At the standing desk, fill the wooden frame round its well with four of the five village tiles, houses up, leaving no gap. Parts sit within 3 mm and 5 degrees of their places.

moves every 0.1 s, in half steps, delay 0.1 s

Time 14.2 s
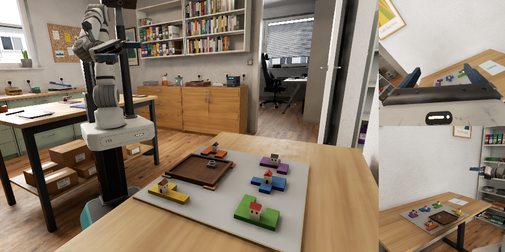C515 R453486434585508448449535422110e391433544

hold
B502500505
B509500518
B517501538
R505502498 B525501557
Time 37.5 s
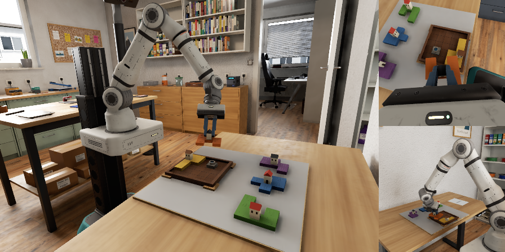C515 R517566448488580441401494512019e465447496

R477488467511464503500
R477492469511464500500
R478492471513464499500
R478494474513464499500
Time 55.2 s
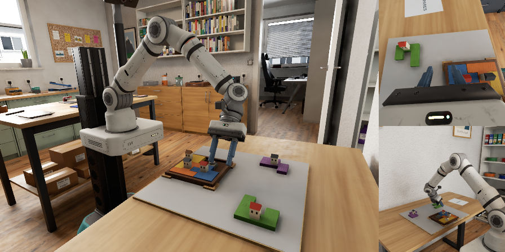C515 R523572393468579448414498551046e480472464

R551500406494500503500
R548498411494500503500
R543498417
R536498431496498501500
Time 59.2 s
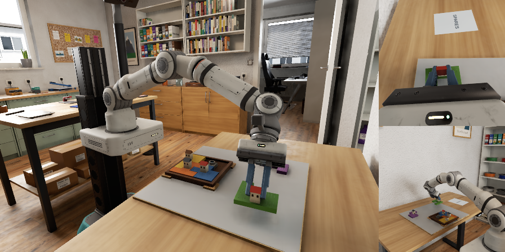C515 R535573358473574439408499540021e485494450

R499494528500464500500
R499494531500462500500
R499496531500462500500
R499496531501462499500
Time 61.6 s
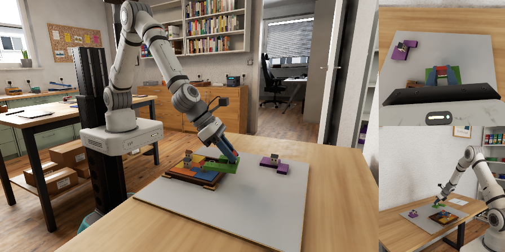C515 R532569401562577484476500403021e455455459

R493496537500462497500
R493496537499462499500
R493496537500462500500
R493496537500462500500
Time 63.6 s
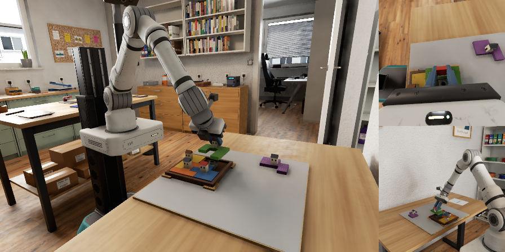C515 R524572435534576556585500448021e460462454

R500538500
R500524500
hold
R500502500
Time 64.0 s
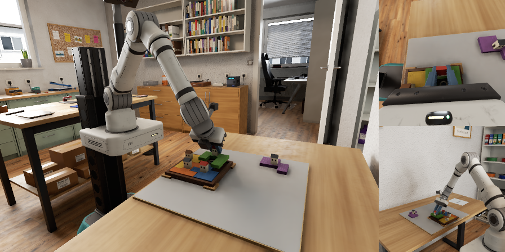C515 R524578435534576556586500448021e462465452

hold
hold
R499502499
R497506500
R500508500
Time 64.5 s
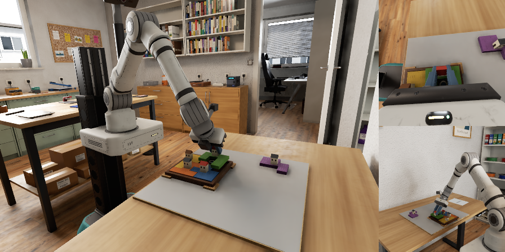C515 R523579435534576556586500448021e462466451

R500508500
R500508500
R500508500
R500506500
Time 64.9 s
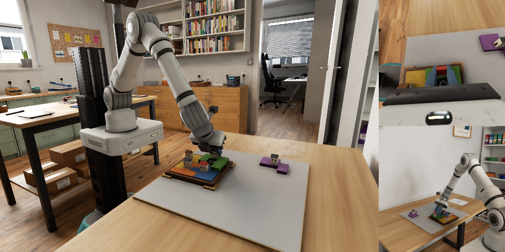C515 R523580435534576556586500448021e463467451

R500506500
R499506501
R500508500
R500508500
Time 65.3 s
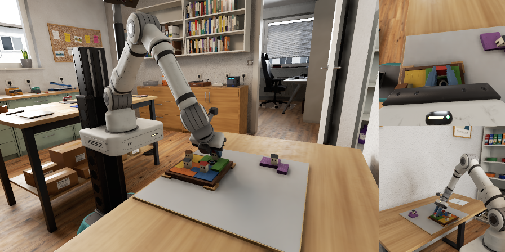C515 R523582435534576556586500448021e463467450

R500508500
hold
hold
hold
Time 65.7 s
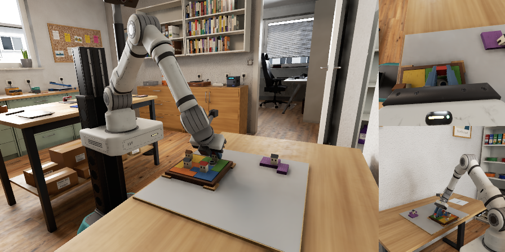C515 R523583435534576556586500448021e463468450

R500500500500500500525
hold
hold
hold
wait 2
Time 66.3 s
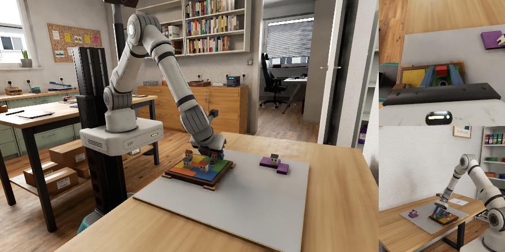C515 R523583435534576556586500448046e463468450

hold
hold
R497492497
R495484494
R492468488
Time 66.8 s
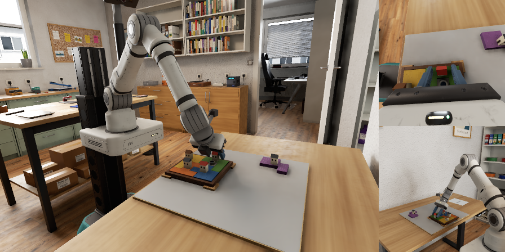C515 R523581434534576556586500448046e463467450

R489456480
R479448465
R469446449
R460450433
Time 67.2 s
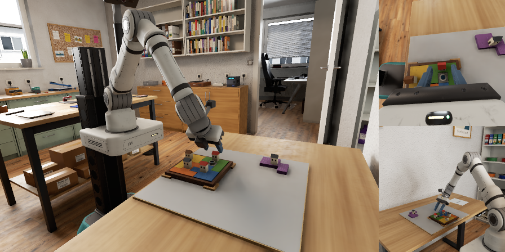C515 R519571427534576556586500448046e457464450

R455454425
R454462428
R460468439
R472478458
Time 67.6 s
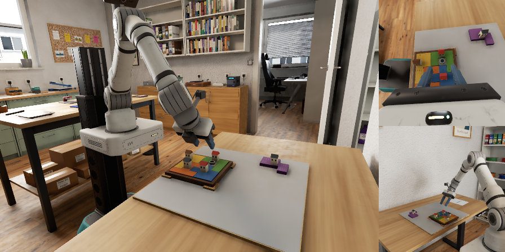C515 R510563412534575556585500448046e451464446

R483486472
R492494488
hold
hold
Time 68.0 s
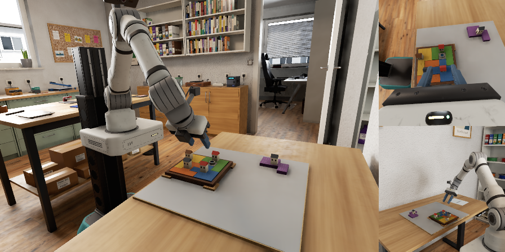C515 R507561409534576556586500448046e449464444

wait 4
R501500501
hold
hold
hold
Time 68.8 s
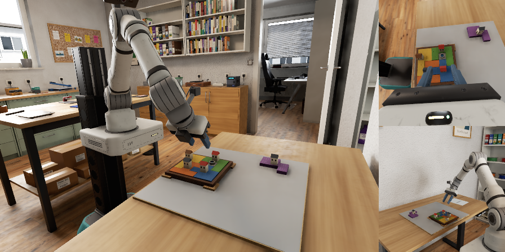C515 R508561409534576556586500448046e450464444

hold
hold
hold
hold
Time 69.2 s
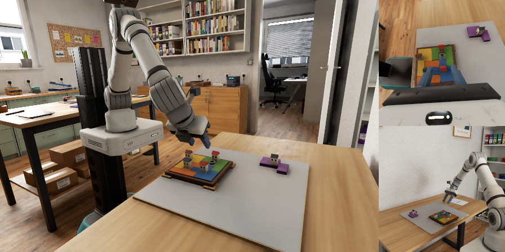C515 R508561409534576556586500448046e450464444

hold
R500500500
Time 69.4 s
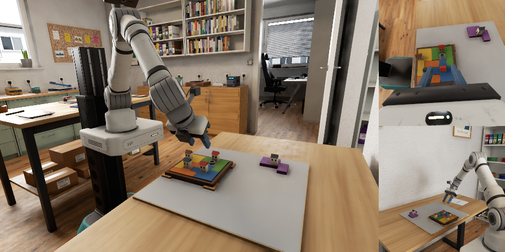C515 R508561409534576556586500448046e450464444

done
